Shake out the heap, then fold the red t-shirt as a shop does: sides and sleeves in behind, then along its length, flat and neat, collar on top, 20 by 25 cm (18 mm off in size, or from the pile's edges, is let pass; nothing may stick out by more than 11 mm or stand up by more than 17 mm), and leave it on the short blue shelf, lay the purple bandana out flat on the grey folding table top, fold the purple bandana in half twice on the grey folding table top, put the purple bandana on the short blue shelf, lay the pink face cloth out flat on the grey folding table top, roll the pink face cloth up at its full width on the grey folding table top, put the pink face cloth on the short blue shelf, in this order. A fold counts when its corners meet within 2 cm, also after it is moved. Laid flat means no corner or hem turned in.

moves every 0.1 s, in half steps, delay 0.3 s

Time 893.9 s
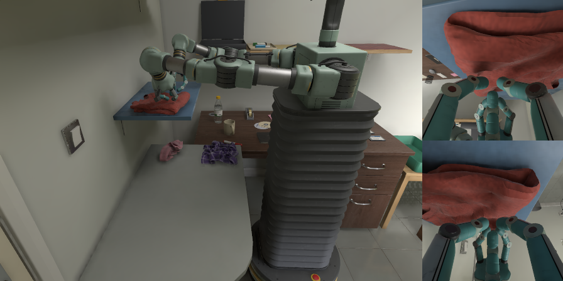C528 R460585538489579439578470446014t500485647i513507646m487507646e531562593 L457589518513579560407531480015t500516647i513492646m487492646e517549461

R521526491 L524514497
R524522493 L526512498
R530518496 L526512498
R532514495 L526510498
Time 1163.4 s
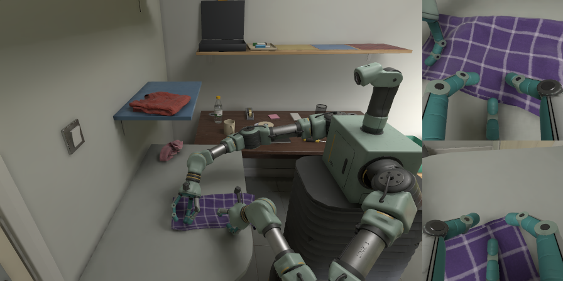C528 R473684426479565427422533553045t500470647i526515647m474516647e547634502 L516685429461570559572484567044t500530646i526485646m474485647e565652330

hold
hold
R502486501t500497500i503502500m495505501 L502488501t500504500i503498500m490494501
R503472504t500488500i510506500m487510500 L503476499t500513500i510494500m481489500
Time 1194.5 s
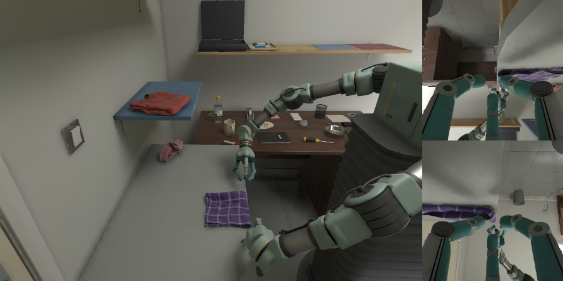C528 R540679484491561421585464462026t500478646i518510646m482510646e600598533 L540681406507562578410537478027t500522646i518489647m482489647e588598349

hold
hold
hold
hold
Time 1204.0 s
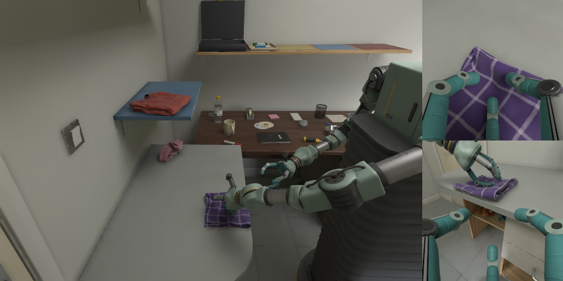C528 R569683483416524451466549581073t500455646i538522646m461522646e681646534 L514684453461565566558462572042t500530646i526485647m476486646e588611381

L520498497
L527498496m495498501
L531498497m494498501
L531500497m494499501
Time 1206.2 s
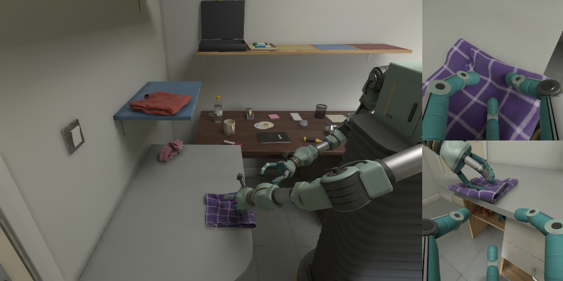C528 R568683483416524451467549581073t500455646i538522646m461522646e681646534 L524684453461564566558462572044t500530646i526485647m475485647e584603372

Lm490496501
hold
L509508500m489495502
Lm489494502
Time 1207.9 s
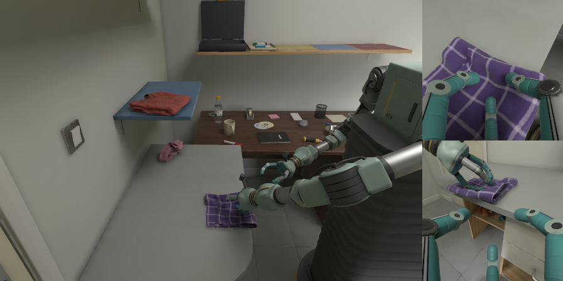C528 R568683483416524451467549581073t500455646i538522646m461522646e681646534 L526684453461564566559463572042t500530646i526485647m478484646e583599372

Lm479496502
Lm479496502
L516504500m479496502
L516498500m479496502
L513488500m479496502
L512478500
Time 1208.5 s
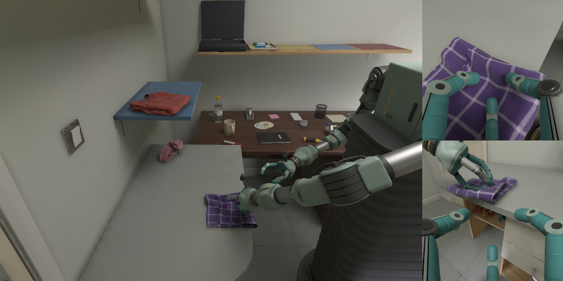C528 R568683483416524451467549581073t500455646i538522646m461522646e681646534 L527684452461564566559463572043t500530646i526485647m476485647e583599372

L504476497
L492474493503498499500m490497500
L481478492503496499500m497498500
L472482489m505500500
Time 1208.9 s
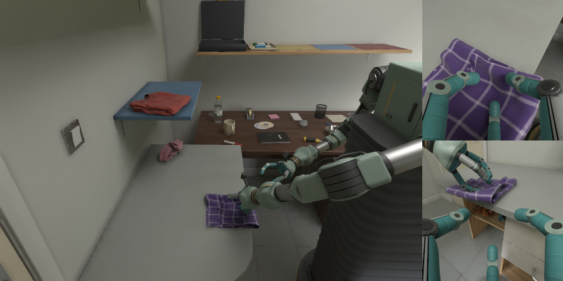C528 R568683483416524451467549581073t500455646i538522646m461522646e681646534 L528682452461565566558462572051t500530646i526485647m463484648e581596372

L469488490500496500500m514502499
L467492489500496500500m515503498
L467492493
L467496493
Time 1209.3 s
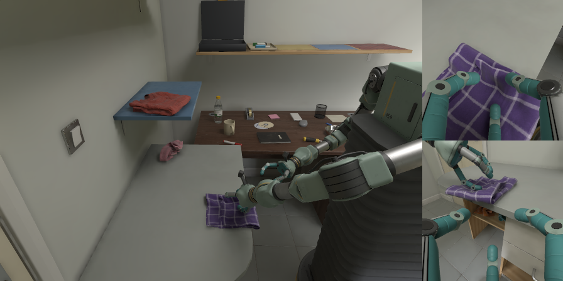C528 R568683483416524451467549581073t500455646i538522646m461522646e681646534 L524679452461564566557461572053t500530646i526485647m460482648e581594371

L469502494
L469508494m501501500
L477514496
L486522497
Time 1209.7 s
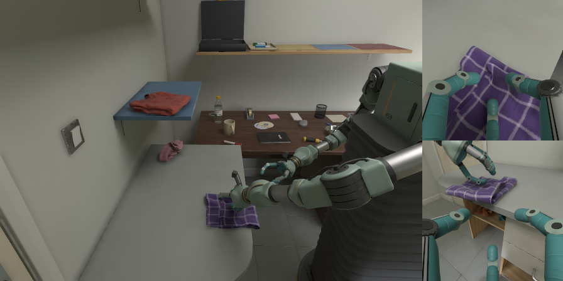C528 R568683483416524451467549581073t500455646i538522646m461522646e681646534 L518679450460564565556461573045t500530646i526485647m473484647e583600371

L495524497
L501520498
L504512497
hold
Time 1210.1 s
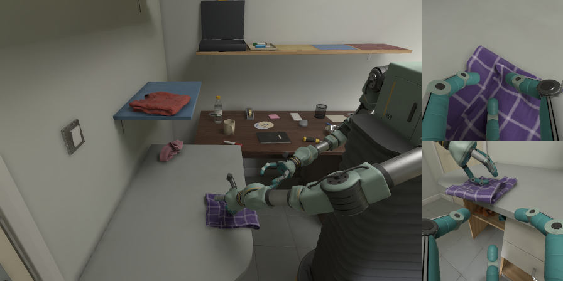C528 R568683483416524451467549581073t500455646i538522646m461522646e681646534 L514682450460564565556461573044t500530646i526485647m473485647e586608374

L504502500
Lm497497501
hold
Lm496496501
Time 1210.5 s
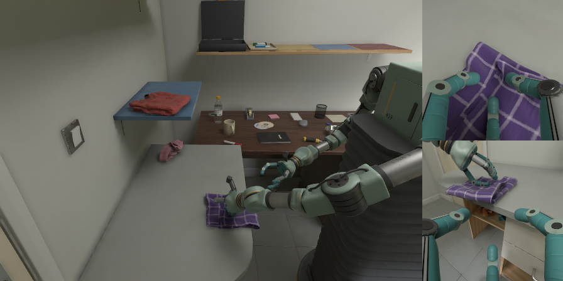C528 R569683483416524451466549581073t500455646i538522646m461522646e681646534 L514684449460564565556461573042t500530646i526485647m476487646e588611376

Lm495495502
L504498500
L504498500502500501500m494494502
L504498500
Lm494494501
L504498500
hold
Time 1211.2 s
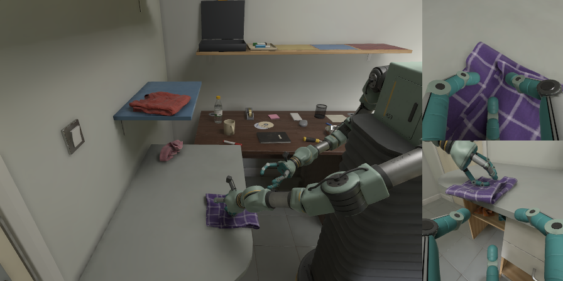C528 R569683483416524451466549581073t500455646i538522646m461522646e681646534 L514684450460565565556461573042t500530646i526485647m476487646e588611377

hold
L505498498m494495501
L508498498
L513498498
L521498495
L527498496
L532500495
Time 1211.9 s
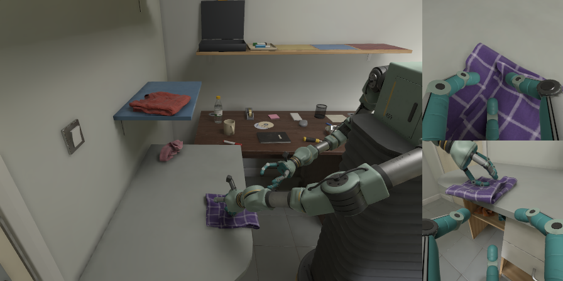C528 R568683483416524451467549581073t500455646i538522646m461522646e681646534 L514684450460564565556461573044t500530646i526485647m474484647e588610376

L531500497
L531498497m493499502
L531500497
L529500497m493500501
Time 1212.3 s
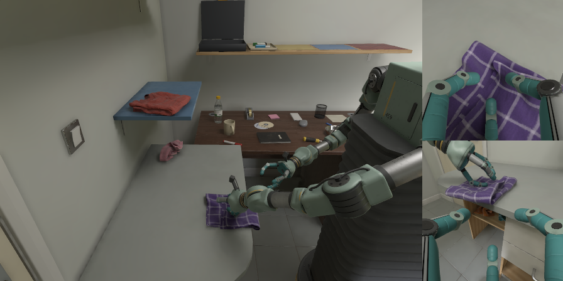C528 R568683483416524451467549581073t500455646i538522646m461522646e681646534 L516684450459564565556461573044t500530646i526485647m475483647e587609373

L524500497
L519500499m493501501
hold
Lm493500501
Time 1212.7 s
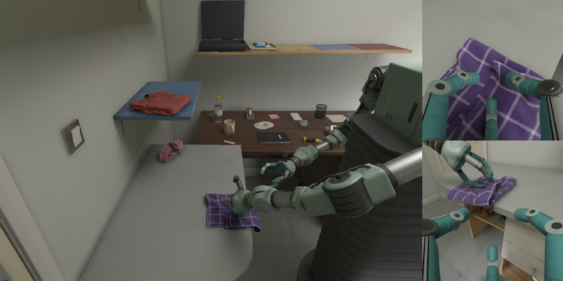C528 R568683483416524451467549581073t500455646i538522646m461522646e681646534 L521684449459564565556461573045t500530646i526485647m474483647e586605370

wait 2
R501500489 Lm495500500
R501504478502498501500
R499508461501498503500
R496512450
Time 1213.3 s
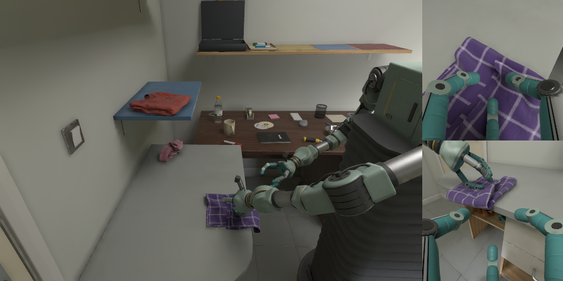C528 R568683483416524451467549581073t500455646i538522646m461522646e681646534 L522684449459564565556461573045t500530646i526485647m473485647e585604369

R493514442498498504500
R489514441
R484512441498496504500
R481512442499496502500
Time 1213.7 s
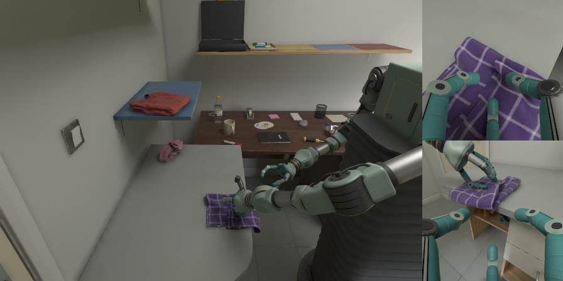C528 R568684478417524450465548580073t500455646i538522646m461522646e680648530 L522684449459564565556461573044t500530646i526485647m473485647e585604369

R481510442499496502500 Lm496499501
R481510442
R478510445499498502500
R472508446
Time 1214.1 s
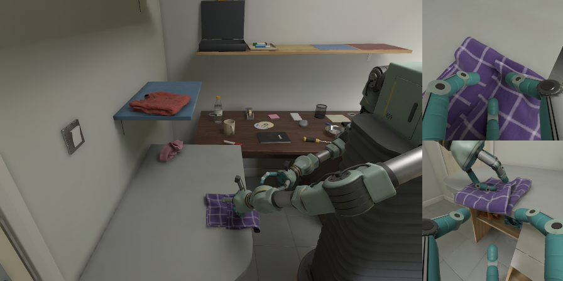C528 R565687469417522448463548579073t500455646i538522646m461522646e677652521 L522684449459564565556461573044t500530646i526485647m473485647e585604369

R469508449500498500500
R465506451500498500500
R461506454 Lm496499500
R457502458500498500500
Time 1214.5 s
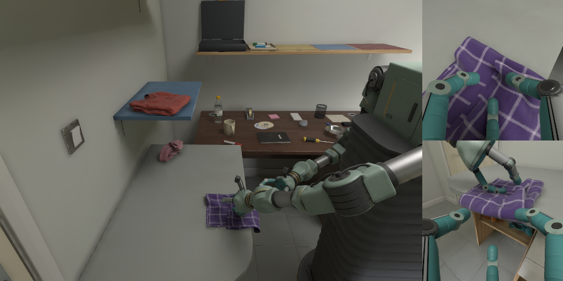C528 R562689460418521447462548579073t500455646i538522646m461522646e673654513 L522684449459564565556461573044t500530646i526485647m474485647e585604369

R452500462
R451498469
R456496476
R466496484
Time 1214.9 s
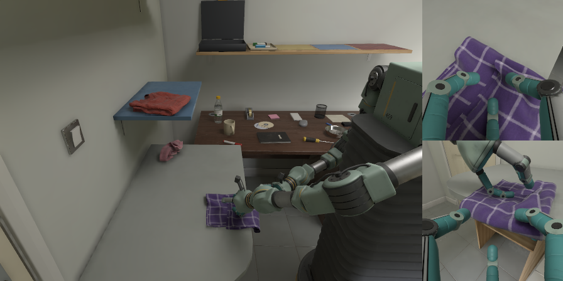C528 R555690451418521446461549578073t500455646i538522646m461522646e666655506 L522684449459564565556461573044t500530646i526485647m474485646e585604369

R480496491 Lm495498501
hold
hold
hold
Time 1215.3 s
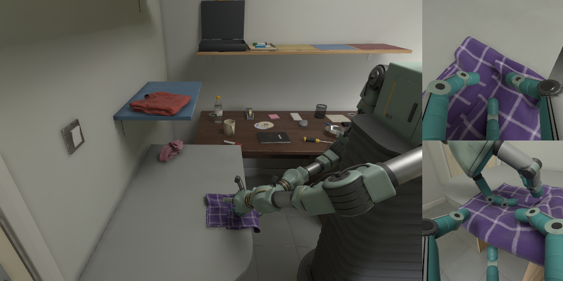C528 R547690447418521446461549578073t500455646i538522646m461522646e658655502 L522684449459564565556461573044t500530646i526485647m474486646e585604369

Lm495498502
hold
hold
R502498501 Lm496498501
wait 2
Lm496498500
hold
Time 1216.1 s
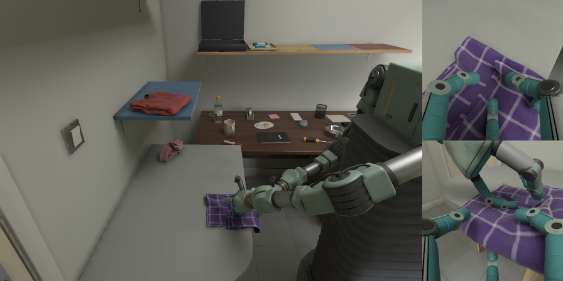C528 R545690446418521446461549578073t500455646i538522646m461522646e656655501 L522684449459564565556461573044t500530646i526485647m474485647e585604369

hold
R502496501t500505500i496498500m504498500
hold
Rt500505500i496498500m504498500
Rt500505500i496498500m504498500
Rt500505500i496498500m504498500
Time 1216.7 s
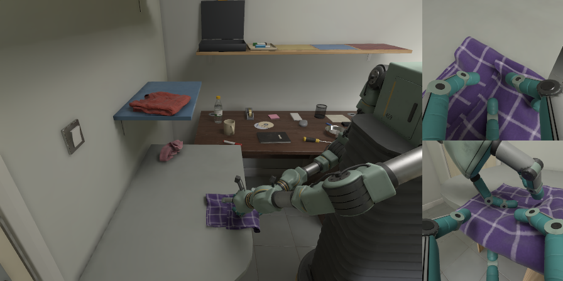C528 R545690446418521446461549578070t500457647i537521646m463521646e656655501 L522684449459564565556461573044t500530646i526485647m474485647e585604369

Rt500505500i496497500m504498500
Rt500505500i496497500m504498500
Rt500505500i496498500m504497500
Rt500505500i496498500m504497500
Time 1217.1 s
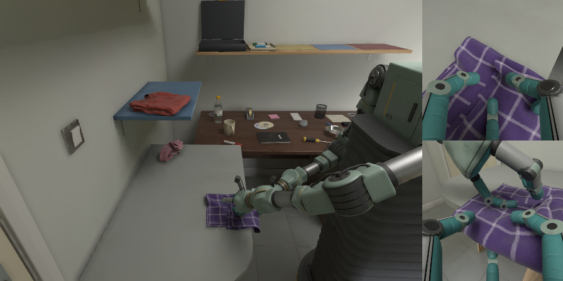C528 R545690446418521446461549578060t500463647i533519646m467519647e656655501 L522684449459564565556461573044t500530646i526485647m474485647e585604369

Rt500505500i496498500m504498500
Rt500505500i496498500m504498500
Rt500505500i496498500m504498500
R501498498t500505500i496498500m504498500
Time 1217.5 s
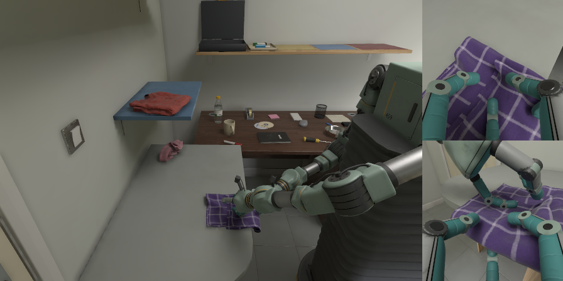C528 R545690446418521446461549578047t500470646i528516646m472516646e656655501 L522684449459564565556461573044t500530646i526485647m474485647e585604369

R501500498t500505500i496498500m504498500
Rt500505500i496498500m504498500
R502500501t500505500i496498500m504498500 Lm495499501
R502500501t500505500i496497500m504497500
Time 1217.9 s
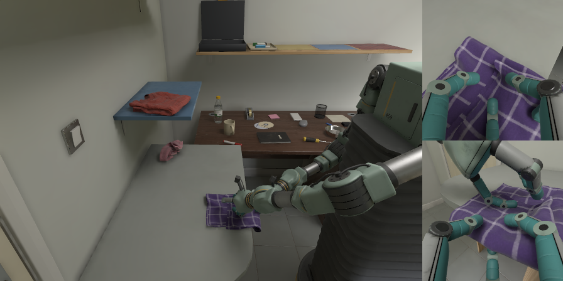C528 R545690446418521446461549578038t500475646i524514646m476514646e656655501 L522684449459564565556461573044t500530646i526485647m474485647e585604369

R502500501t500505500i496497500m504497500
R502500501t500505500i496497500m504497500
R502500501t500505500i496498500m504498500
R502500501t500505500i496498500m504498500
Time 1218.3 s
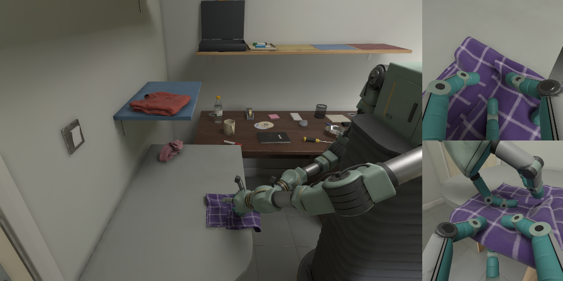C528 R545691446418521446461549578025t500483646i519511646m481511647e656655501 L522684449459564565556461573044t500530646i526485647m474485647e585604369

R503500499t500505500i496498500m505498500
R503502499t500505500i496497500m505497500
Rt500505500i496497500m505497500 Lm496498501
Rt500505500i496497500m505497500
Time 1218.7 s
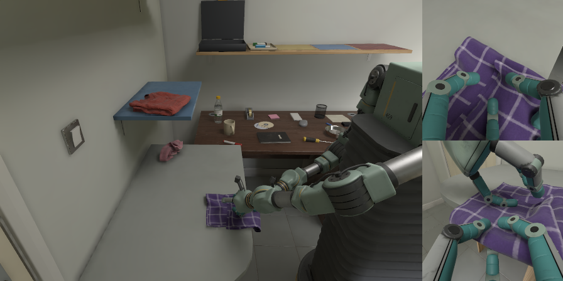C528 R545691446418521446461549578014t500489647i514508647m485509647e656655500 L522684449459564565556461573044t500530646i526485647m474485647e585604369

Rt500506500i495498500m506496499
Rt500507499i495498499m507495498
Ri494497500m504497498
Rt500502498
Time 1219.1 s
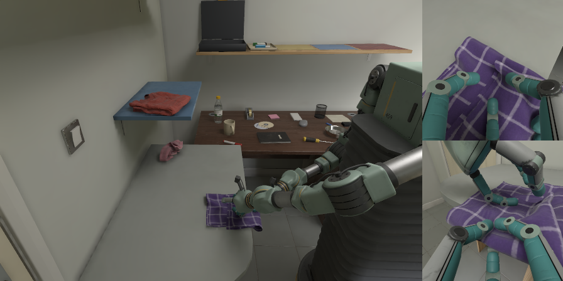C528 R545692446418521446461549578007t500493647i511506647m488508648e657655499 L522684449459564565556461573044t500530646i526485647m474485647e585604369

Ri494497499
Ri493496499
Rt500508497i492496495m509494495
Rt500512494i488493491m515491491
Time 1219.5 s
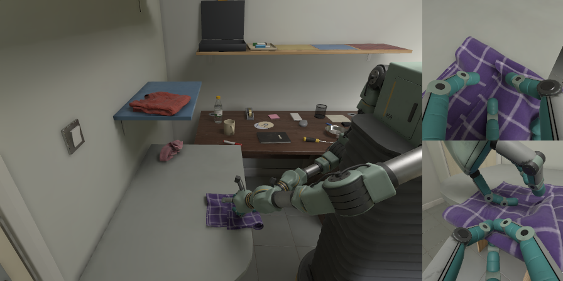C528 R545692446418521446461549578003t500495648i507504648m488508649e657655499 L522684449459564565556461573044t500530646i526485647m474485647e585604369

Rt500515492i484491488m519489489
hold
hold
hold
L507498499
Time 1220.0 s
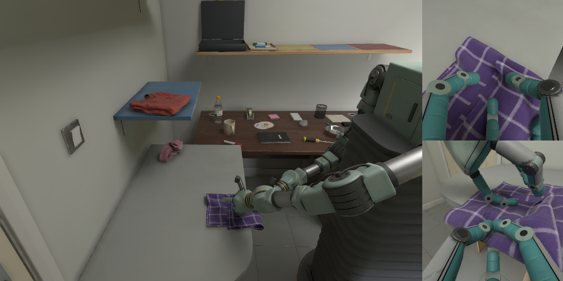C528 R545692446418521446461549578001t500495648i506504648m489508648e657655499 L522684449459564565556461573044t500530646i526485647m474485647e585604369

L507496499
L507490499
L507482499m496499500
R502496501 L506476501
R507494499 L508472502m498500500
R513494500 L513476500500498500500m502501500
R521494500 L520480502m503501500
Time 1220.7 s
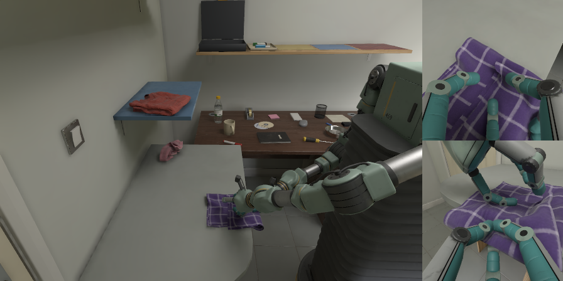C528 R545692446418521446461549578001t500495648i506504648m489508648e657655499 L522682449460564565556461573046t500530646i526485647m471484647e584602369

R525496500 L524488497499496502500
R526494498 L526492498m502500500
R527496496 L527494496
R529496497 L525496496
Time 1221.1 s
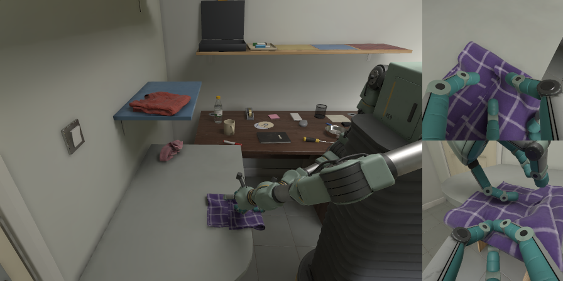C528 R547691446418521446461549578001t500495648i506504648m489508648e658655500 L523680449459564565555461574046t500530646i526485647m472485647e581595370

R529496497 L527498496
R529496497 L526498498
R526496498 L526500498
R523496499 L522502498
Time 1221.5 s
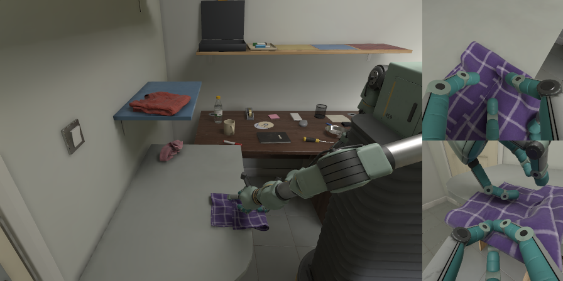C528 R551691446418521446461549578001t500495648i506504648m489508648e662656502 L527679448458564564555461574044t500530646i526485647m474485647e579589372

R517494498 L517502498e503506495
R512496500e500496509 Le503508495
L507498499
hold
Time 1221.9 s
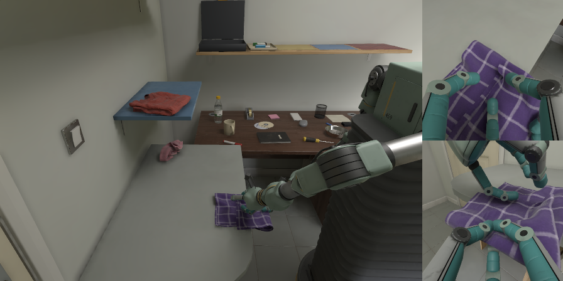C528 R555691446418521446461549578001t500495648i506504648m489508648e665656503 L531680448458564564555461574044t500530646i526485647m474485647e579587372

R503498499
hold
hold
hold
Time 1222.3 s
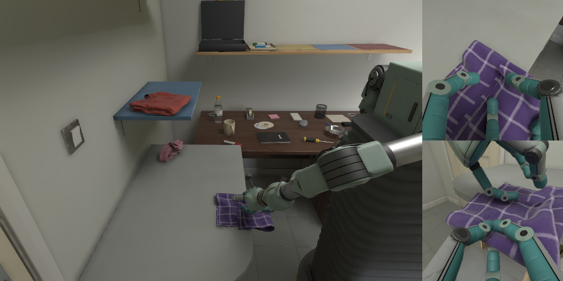C528 R557691446418521446461549578001t500495648i506504648m489508648e666655504 L532680448458564564555461574044t500530646i526485647m474485647e579587372

hold
L504496502
hold
L503498504
L502498501
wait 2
L503502499
L500508500e506522497
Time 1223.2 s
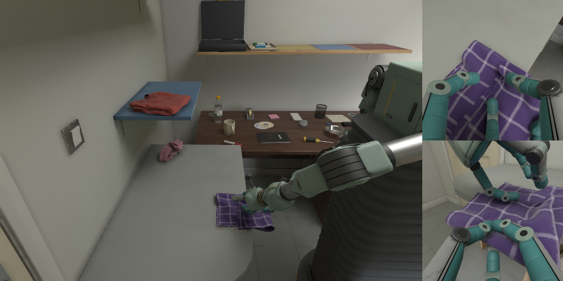C528 R557691445418521446461549578001t500495648i506504648m489508648e666655504 L532680448458564564555461574044t500530646i526485647m474485647e579587372

L500514500e509530496
L498514499500498500500e510530494
Le507522495
hold
hold
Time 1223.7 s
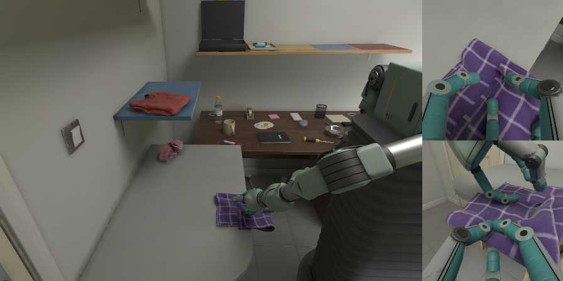C528 R557691445418521446461549578001t500495648i506504648m489508648e666655504 L531682448458564564555461574044t500530646i526485647m474485647e580589371

hold
L503498499
hold
L503500499
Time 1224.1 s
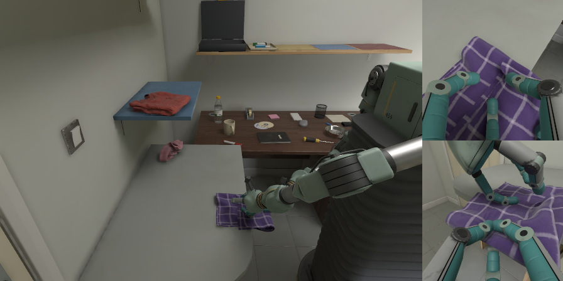C528 R557691445418521446461549578001t500495648i506504648m489508648e666655504 L531683448458564564554461575044t500530646i526485647m474485647e580592371

L503502499
hold
L503504499
Lm499499500
L504502502
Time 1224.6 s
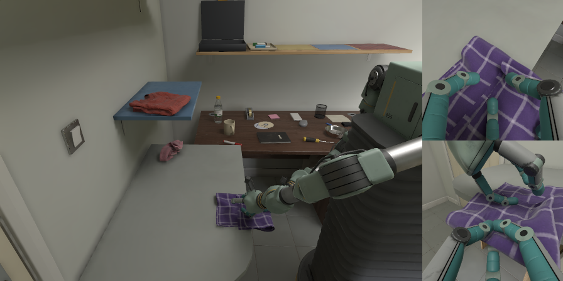C528 R557691445418521446461549578001t500495648i506504648m489508648e666655504 L531684448457564564554461575044t500530646i526485647m474485647e581592371

hold
Lm497497500
hold
Lm496497501
Lm496496501
Rt500510494i488493491m514490491 Lm495496502
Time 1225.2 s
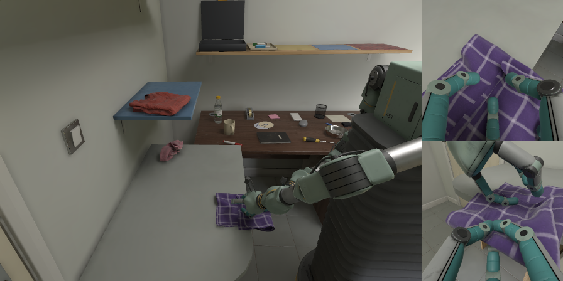C528 R557691445418521446461549578001t500495648i506504648m489508648e666655504 L531684447458565564554461575042t500530646i526485647m476487645e581593371

R502494501t500491499i505502497m499499496
Rt500471501i523513500m482509499 Lm495496502
R502492501t500470500i528516500m475513499 Lm495496501
R500492500i525514500m477513500
R500492500t500487499i513508500m488507500 Lm495495501
R501492498
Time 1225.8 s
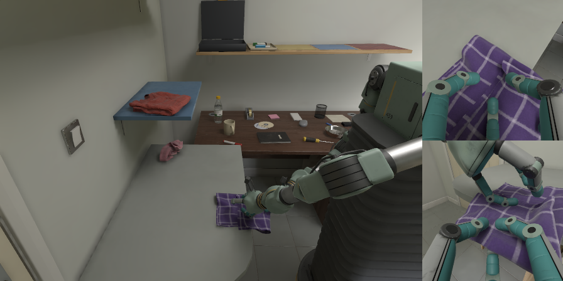C528 R557691446418521446461549578027t500477648i517510647m481511647e666655505 L531684448458565563554461575043t500530646i526485647m475486646e581592371

R503492499
R502492501
R500492500
R500492500
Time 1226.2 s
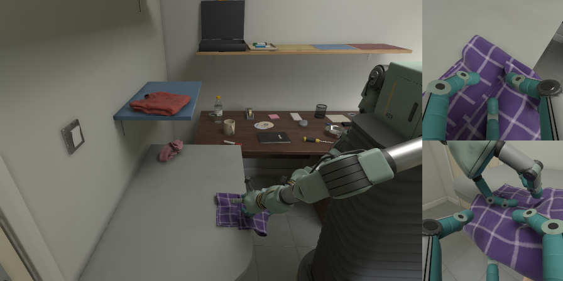C528 R557690445418521446461549578065t500459647i535520647m464521647e665655506 L531684448458565563554461575044t500530646i526485647m474486646e581592371

R501492498
R502492501
R503492499 Lm495495502
R502492501
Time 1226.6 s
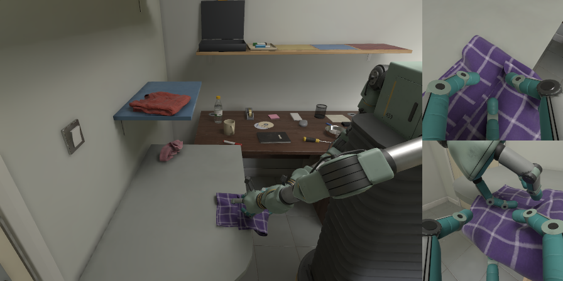C528 R557689446418521446461549578066t500459647i535521647m464521647e664654508 L531684448458565563554461575044t500530646i526485647m474485646e581592371

hold
R500494500 Lm495495501
R501492498
hold
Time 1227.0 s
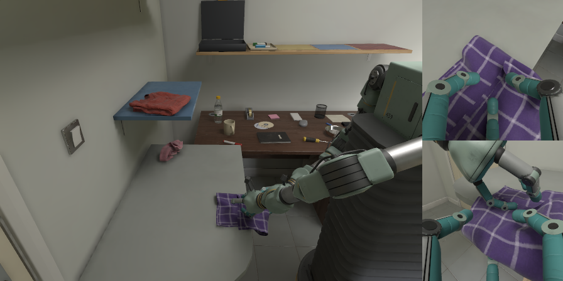C528 R557688446418521446461549578066t500459647i535521647m464521647e663654510 L531684448458565563554461575044t500530646i526485647m474485647e581592371

R500492500
hold
R502494501
R503496499
